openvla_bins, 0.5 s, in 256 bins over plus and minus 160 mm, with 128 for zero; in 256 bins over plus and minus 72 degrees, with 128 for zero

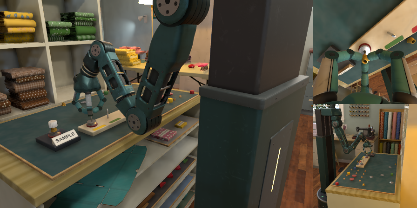R -245 39 809, 1 95 31, 97 6 -23, 15, tips 0 -16 136, 14 8 137, -14 8 136. Base. Camera 1145, -1 -95 -32

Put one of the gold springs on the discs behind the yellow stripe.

128 140 133 128 128 128 0 128 128 128 128 128 128 128 128 128 128 128 128
